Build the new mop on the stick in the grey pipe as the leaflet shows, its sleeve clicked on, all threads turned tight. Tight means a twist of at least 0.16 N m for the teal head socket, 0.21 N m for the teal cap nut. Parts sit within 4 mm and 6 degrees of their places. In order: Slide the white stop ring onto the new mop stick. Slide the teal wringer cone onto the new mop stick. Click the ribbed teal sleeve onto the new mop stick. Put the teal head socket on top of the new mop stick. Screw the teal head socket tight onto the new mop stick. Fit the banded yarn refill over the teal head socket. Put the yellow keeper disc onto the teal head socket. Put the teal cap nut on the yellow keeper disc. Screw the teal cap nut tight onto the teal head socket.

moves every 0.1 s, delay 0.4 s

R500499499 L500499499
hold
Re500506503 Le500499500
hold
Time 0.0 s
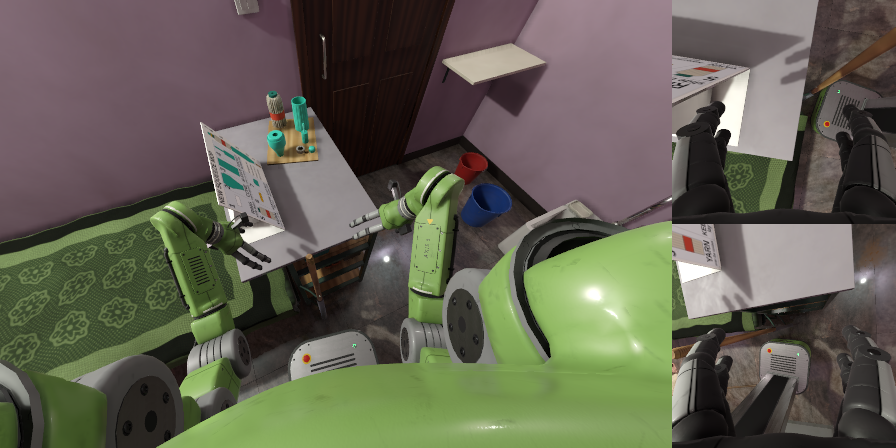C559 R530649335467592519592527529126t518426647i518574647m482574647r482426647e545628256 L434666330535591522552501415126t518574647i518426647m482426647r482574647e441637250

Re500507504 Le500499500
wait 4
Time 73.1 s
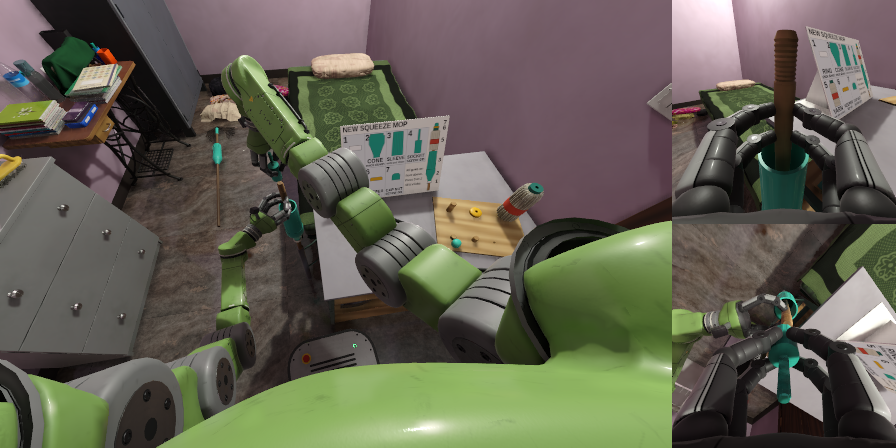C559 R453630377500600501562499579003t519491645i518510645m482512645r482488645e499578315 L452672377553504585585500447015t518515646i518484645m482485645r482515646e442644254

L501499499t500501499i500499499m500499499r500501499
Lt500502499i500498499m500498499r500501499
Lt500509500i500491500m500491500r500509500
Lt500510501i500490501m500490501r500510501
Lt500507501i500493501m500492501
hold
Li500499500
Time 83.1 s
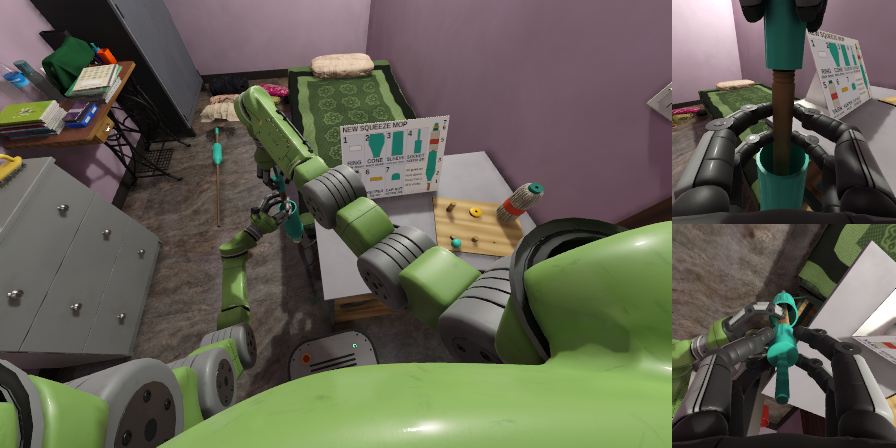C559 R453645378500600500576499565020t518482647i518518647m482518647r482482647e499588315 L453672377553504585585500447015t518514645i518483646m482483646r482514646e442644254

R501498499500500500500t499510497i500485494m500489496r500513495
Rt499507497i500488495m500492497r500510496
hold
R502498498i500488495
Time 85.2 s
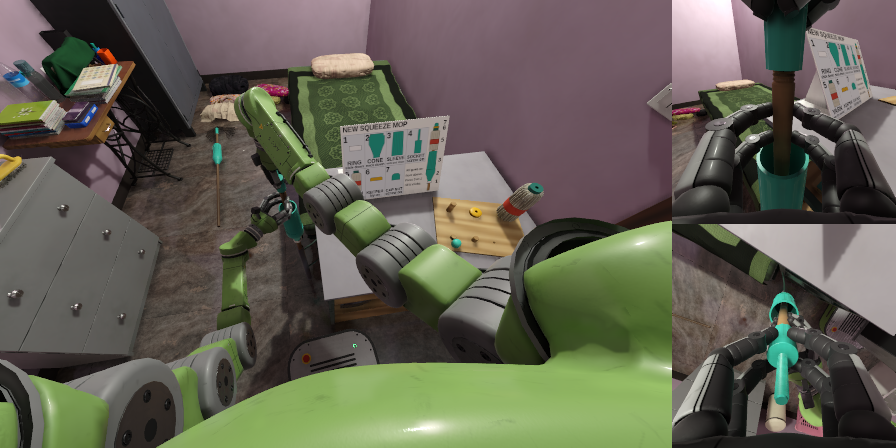C559 R453645377500600500563500422008t519487645i518511645m482508644r482490644e499594316 L453672377553504585585500447015t519514645i518483646m482483645r482514646e442644254

R503499499500562500500
R503499499500562500500
R503499499500561500500
R503499499500561500500
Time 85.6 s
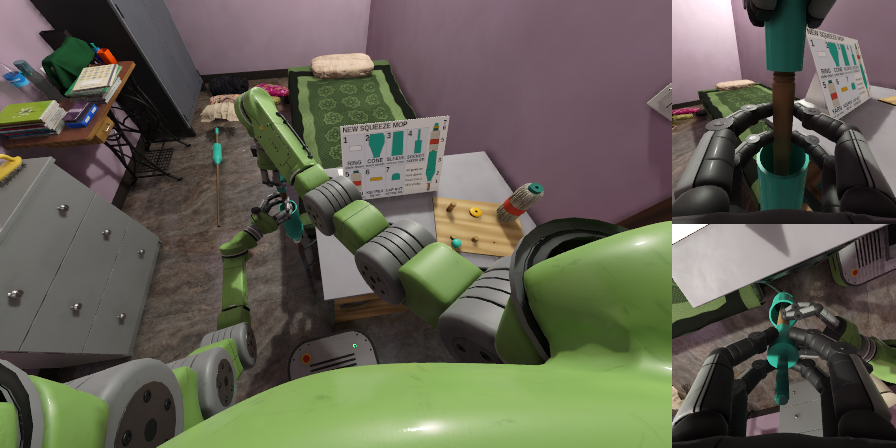C559 R453646377500600500471500404008t519487645i518511645m482508644r482490644e499595316 L453672377553504585585500447015t519514645i518483645m482483645r482514646e442644254

R503499499500561500500
R502499499500561500500
R502499498500561500500
R502499498500561500500
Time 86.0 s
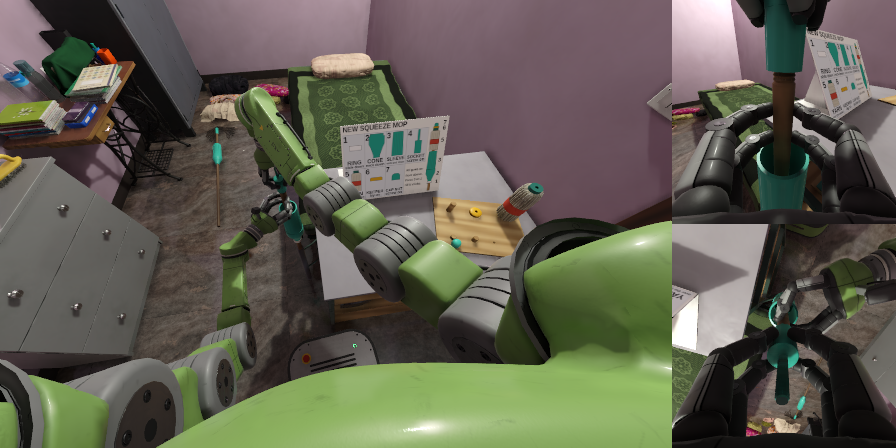C559 R453646378500600500409500459008t519487645i518512645m482508644r482490644e499596316 L453672377553504585585500447015t519514645i518483645m482483645r482514646e442644254

R502499498500562500500
R502499498500561500500
R502499498500561500500t499510496i500484493m500488495r500513494
R502499498500561500500t499502499i500495498m500498499r500503499
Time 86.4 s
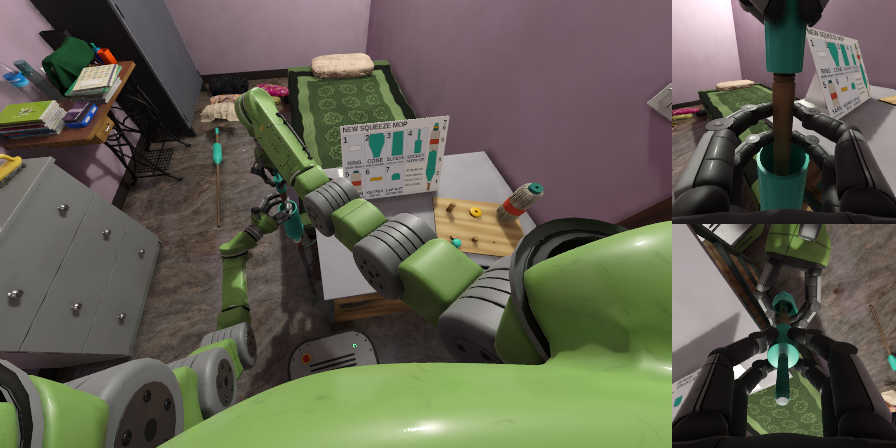C559 R453646378500600500410500543008t519488645i518512645m482509644r482490644e499597316 L453672376553504585585500447015t519514645i518483645m482483645r482514646e442644254

R502499499500549500500t499493501i500507501m500510502r500491502
R502499499501525500500t499490502i500511502m500514503r500487503
R502499498501494500500t499490502i500512502m500515503r500486503 Lt499469482m500548464
R501499498500465500500t500493501i500508501m500509501r500490501
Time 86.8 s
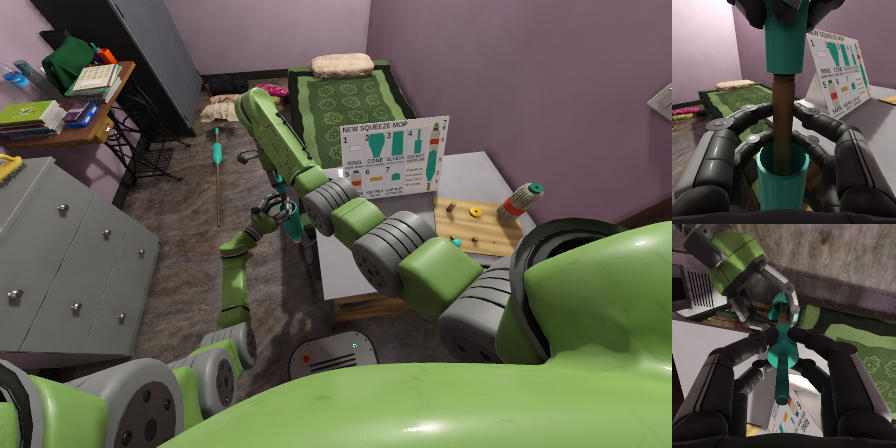C559 R453646378501600500474500597009t519487645i518512645m482509644r482490644e499597317 L453672376553504585585500447015t519514645i518483645m482483645r482514646e442644254

R501499498499447500500t500498500i500503500m500503500r500497500
R501499499499440500500t500501500
R502499499500439500500i500499500r500501500
R502499499500439500500r500501500
